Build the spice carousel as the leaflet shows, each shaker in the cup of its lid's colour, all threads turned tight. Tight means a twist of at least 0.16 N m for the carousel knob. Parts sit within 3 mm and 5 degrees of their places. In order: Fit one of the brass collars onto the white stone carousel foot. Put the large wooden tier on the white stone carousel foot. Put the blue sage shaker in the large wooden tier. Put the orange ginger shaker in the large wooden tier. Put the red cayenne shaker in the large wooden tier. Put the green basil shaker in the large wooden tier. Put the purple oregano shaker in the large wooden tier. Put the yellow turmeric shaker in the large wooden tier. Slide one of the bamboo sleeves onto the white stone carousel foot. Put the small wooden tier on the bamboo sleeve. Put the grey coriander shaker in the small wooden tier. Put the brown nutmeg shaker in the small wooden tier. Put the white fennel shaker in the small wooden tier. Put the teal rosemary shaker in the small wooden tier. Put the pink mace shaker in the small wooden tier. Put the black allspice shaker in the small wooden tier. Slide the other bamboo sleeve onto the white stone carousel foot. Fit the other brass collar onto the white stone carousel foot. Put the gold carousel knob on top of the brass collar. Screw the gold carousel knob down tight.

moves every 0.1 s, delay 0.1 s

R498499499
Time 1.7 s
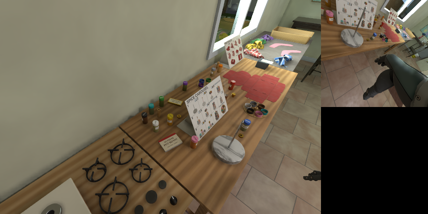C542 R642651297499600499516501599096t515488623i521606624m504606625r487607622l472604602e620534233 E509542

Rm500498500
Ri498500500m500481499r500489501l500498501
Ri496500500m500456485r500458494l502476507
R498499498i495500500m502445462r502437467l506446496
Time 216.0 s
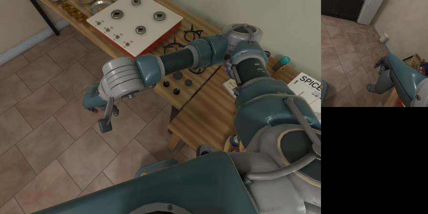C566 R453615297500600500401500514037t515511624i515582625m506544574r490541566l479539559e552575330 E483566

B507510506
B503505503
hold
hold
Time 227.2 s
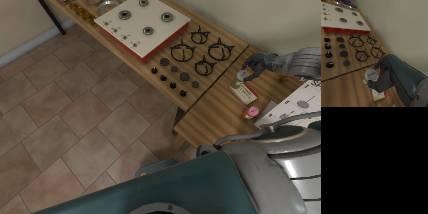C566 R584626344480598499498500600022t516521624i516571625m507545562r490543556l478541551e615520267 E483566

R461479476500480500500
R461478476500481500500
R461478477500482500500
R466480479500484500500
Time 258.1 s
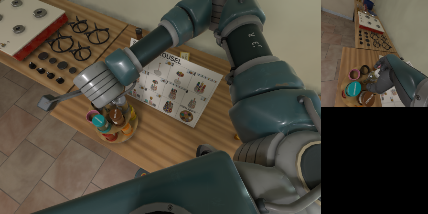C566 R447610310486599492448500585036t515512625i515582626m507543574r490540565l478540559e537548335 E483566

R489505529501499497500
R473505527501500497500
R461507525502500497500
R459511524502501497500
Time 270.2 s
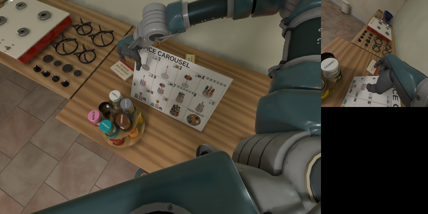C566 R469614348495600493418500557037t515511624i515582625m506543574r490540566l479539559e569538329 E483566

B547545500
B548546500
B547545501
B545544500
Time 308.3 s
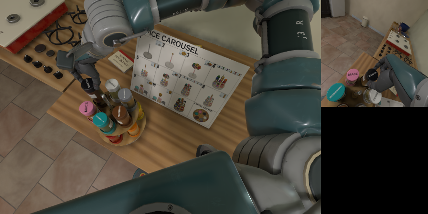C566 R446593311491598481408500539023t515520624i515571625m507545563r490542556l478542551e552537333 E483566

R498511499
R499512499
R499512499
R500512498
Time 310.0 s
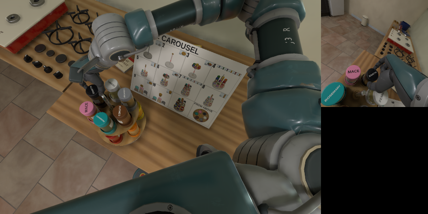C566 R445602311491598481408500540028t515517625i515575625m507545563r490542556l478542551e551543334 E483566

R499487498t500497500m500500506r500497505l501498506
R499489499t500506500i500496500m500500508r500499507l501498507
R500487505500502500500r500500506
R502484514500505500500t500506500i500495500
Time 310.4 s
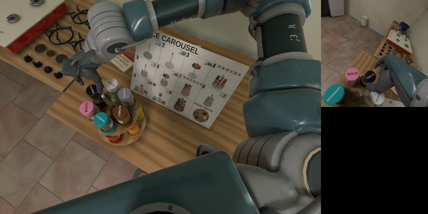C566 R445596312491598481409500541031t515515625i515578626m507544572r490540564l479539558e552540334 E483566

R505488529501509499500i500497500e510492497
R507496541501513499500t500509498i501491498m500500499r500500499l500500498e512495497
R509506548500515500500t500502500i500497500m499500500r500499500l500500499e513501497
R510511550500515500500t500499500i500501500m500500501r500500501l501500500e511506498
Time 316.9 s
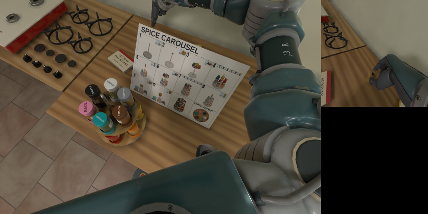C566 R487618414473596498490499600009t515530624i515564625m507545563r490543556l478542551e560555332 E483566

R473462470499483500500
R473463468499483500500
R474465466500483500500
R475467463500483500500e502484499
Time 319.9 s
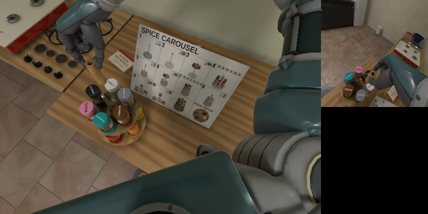C566 R458569310496596472401500514009t515530624i515564625m507545563r490543556l478542551e565535329 E483566

hold
hold
R497502487
R495505477e496493500
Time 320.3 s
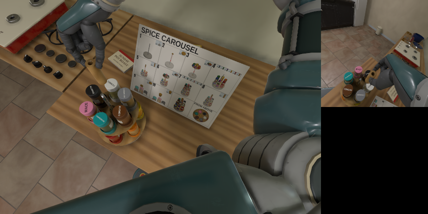C566 R458569310496596472401500514009t515530624i515564625m507545563r490543556l478542551e565535329 E483566

R495507478e496494500
R497508486e498499500
R499509493e499505501
R499509497
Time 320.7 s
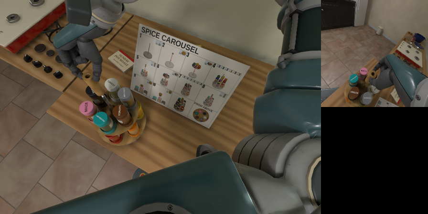C566 R457572302496596472401500514009t515530624i515564625m507545563r490543556l478542551e564533330 E483566

R499509499
R499509499t502515495
R499509498
R500510498
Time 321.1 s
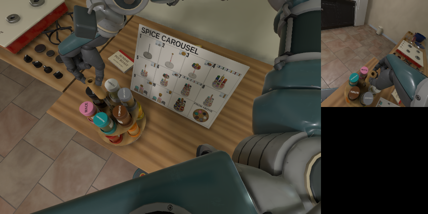C566 R457576302496596472401500514009t515531624i515564625m507545563r490543556l478542551e564535330 E483566

R500510499
R500512499
R499519499
R499526499
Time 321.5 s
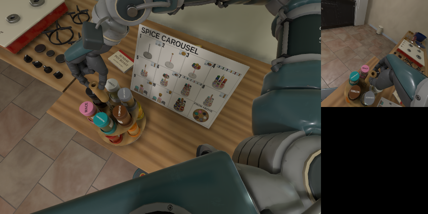C566 R457581302496596472401500514009t515531624i515564625m507545563r490543556l478542551e564538330 E483566

R499532499
R500534499e501516501
R499528498e500511500
R499518498
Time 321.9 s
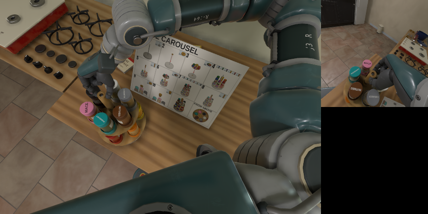C566 R457595302496596472401500514009t516530624i515564625m507545563r490543556l478542551e564545331 E483566

R499511499
R499506499501500500500
R499504499
hold
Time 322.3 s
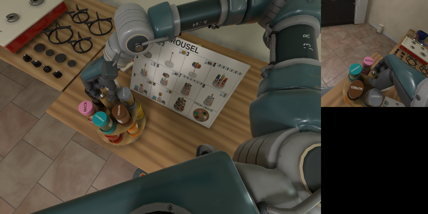C566 R457597302496596473401499514009t516530624i515564625m507545563r490543556l478542551e563545331 E483566

hold
Rt500508498i501493498
R499501499500501499500t499500500i500500501
Rt500499500i500501500
Rt500499500i500502500
Rt500498500
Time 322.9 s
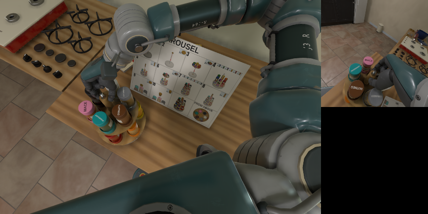C566 R457598302496596473401500515012t515528624i515565626m507545563r490543556l478542551e563545331 E483566

R499499498t500498500i500503500
R499493498t500493500i500506500m500499504r500500503l500498503
R499486498t500494500i500506500m500500506r500499503
R500486498m500500506r500498507l501498506
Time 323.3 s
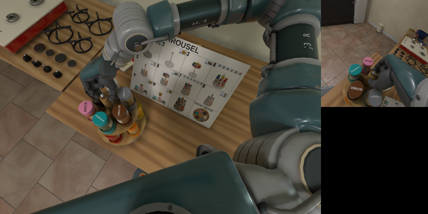C566 R457596302496596473401500515019t515523624i515570626m507544565r490542557l478541552e563545331 E483566

R500489501t500499500m499500506r500499504l500500504
R502489510500502500500t500495500i500505500m499499505r500500504l501500502
R505486520501504500500m500499504r500500502l500500502
R510488522502509500500r500500502
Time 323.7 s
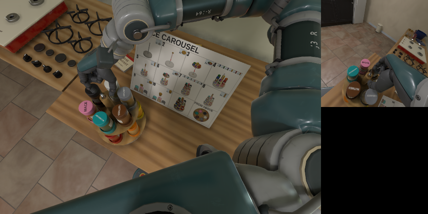C566 R458591305496596473401500517026t515519624i515575626m506544573r490541563l478540557e565542331 E483566

R514493520503515500500m500500501r500500502l500500502
R514497515503518499500
R514498511503518498500
R513497510504518498500r500499501e513491493
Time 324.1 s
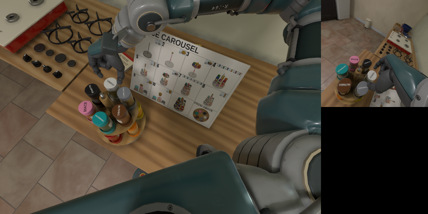C566 R463588314491597478407500538029t515517624i515577626m506544574r490541565l478540559e572540328 E483566

R513495510504518498500l501499501e511490493
R513494510503518498500e510492494
R513494510503518498500e508494495
R513493510503518497500e506492496
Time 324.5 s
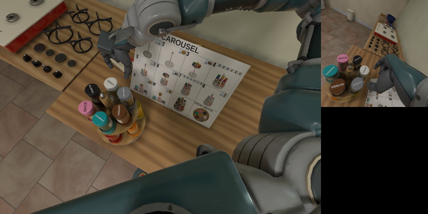C566 R469586319489598486421500561029t515516624i515577626m506544574r490540566l479539560e576536325 E483566

R513493508503517497500e503490496
R513493508503517497500e502491497
R513493508502518497500
R513494508502518497500
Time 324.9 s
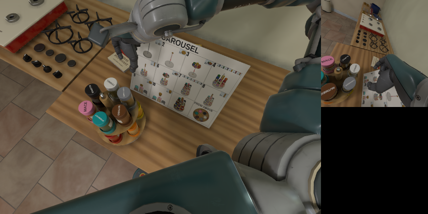C566 R475583324490599493439500579029t515516624i515577626m506544574r490540566l479539560e578533323 E483566

R513494508502518496500
R513493507502518496500
R513493507501518496500
R513494507501518497500
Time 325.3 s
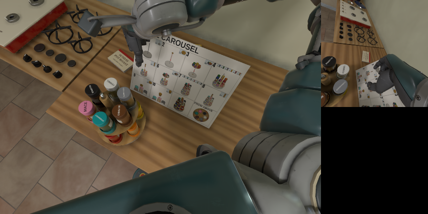C566 R481581328493600497462500593029t515516624i515577626m506544574r490540566l479539560e576529323 E483566

R514494507501518496500
R514493507501517496500
R514493507500518496500
R514493507500518496500e495490499
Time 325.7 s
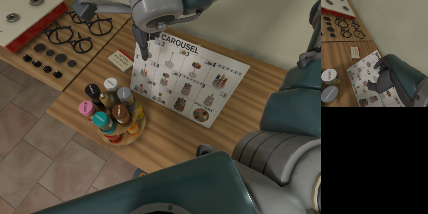C566 R488578332497600500487500599029t515516624i515577626m506544574r490540566l479539560e574526324 E483566

R513493507500517496500e496491499
R511493506500515497500e497493499
R509494504500512498500
R505496502500508498500
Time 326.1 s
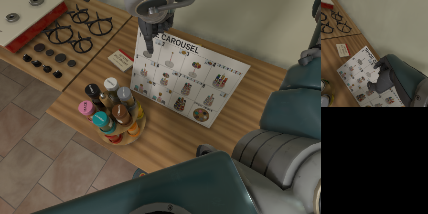C566 R494575335502600500511500599029t515516624i515577626m506544574r490540566l479539560e572522323 E483566

R503498500500504499500
R501499500500502499500
hold
hold
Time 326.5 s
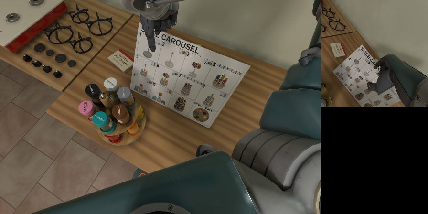C566 R495574336503600499518500598029t515516624i515577626m506544574r490540566l479539560e571521323 E483566

hold
B502502500
B508507501
B516516502
B525524503
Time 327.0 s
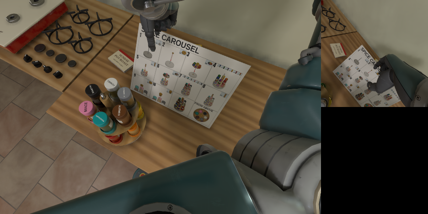C566 R495574336503600500517500598029t515516624i515577626m506544574r490540566l479539560e570521324 E483566

B533532503
B540538504
B544542504
B546545505
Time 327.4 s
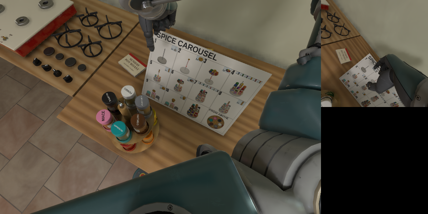C566 R494574336504600499517500598029t515516624i515577626m506544574r490540566l479539560e569521324 E483566

B547546505
R500499497 B548546505
B546544505
B543541504
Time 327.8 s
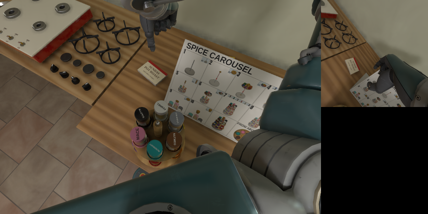C566 R495574336504600499517500598029t515516624i515577626m506544574r490540566l479539560e571521323 E483566

B537536504
B531530503
B524523503
B516515501
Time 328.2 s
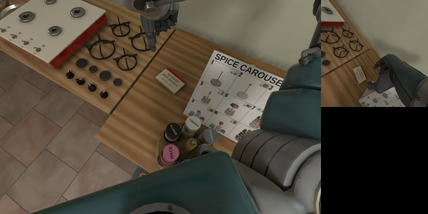C566 R496574336504600499517500598029t515516624i515577626m506544574r490540566l479539560e572521322 E483566

B507507500
hold
hold
hold
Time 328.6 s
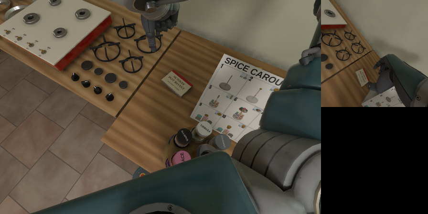C566 R496574336504600499517500598029t515516624i515577626m506544574r490540566l479539560e572521323 E483566

hold
hold
hold
hold
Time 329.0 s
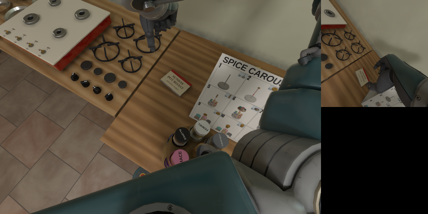C566 R495574336504600499517500598029t515516624i515577626m506544574r490540566l479539560e571521323 E483566

hold
R511508503501504501500
R523518508501508502500
R534527512501512503500
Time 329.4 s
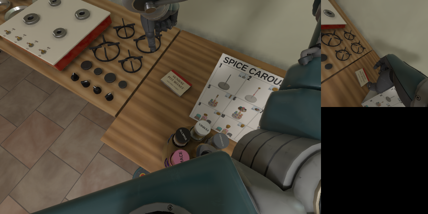C566 R497576337503600500519500598029t515516624i515577626m506544574r490540566l479539560e573522323 E483566

R539532514501515503500
R541534516501517502500
R541532517500519500500
R539529518500520499500
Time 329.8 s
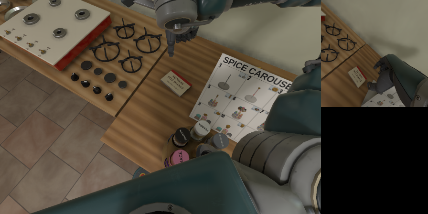C566 R512589343499600500539500592029t515516624i515577626m506544574r490540566l479539560e585532318 E483566

R537527518500520498500e517512490
R536525520499519498500
R536524521499519498500
R536525521499519498500
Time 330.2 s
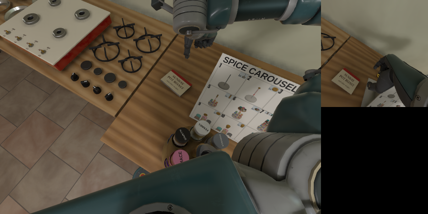C566 R528600352501600499564500577029t515516624i515577626m506544574r490540566l479539560e592538315 E483566

R536525520499520499500
R536525518499520499500
R536526515499519499500
R535527510499519499500
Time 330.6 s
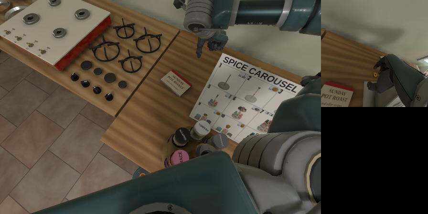C566 R544611361502600497583500555029t515516624i515577626m506544574r490540566l479539560e595543313 E483566

R535527506499520499500
R534528503499520499500e501507499
R532528501499519499500
R529527498498519499500
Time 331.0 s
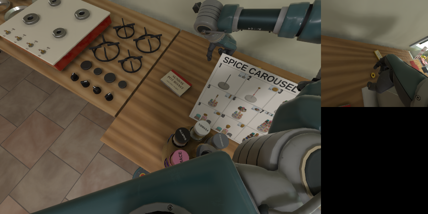C566 R559624364502600494596500529029t515516624i515577626m506544574r490540566l479539560e596547311 E483566

R527527495497519499500
R523524493496519500500
R520521491495518500500
R516517490494518500500
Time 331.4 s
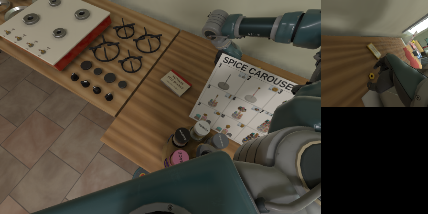C566 R571635363500599489600500502029t515516624i515577626m506544574r490540566l479539560e595551312 E483566

R513515489492518501500
R510512488491517502500
R508510487491516503500
R507509486490516503500
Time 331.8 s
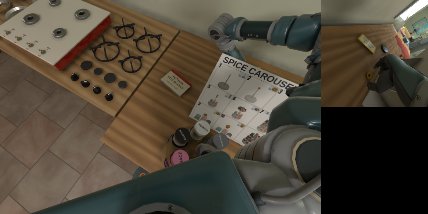C566 R577642358495598479597500476029t515516624i515577626m506544574r490540566l479539560e594555313 E483566

R506509486490516504500
R504510488492514504500
R503511490493511503500
R502511492495507502500
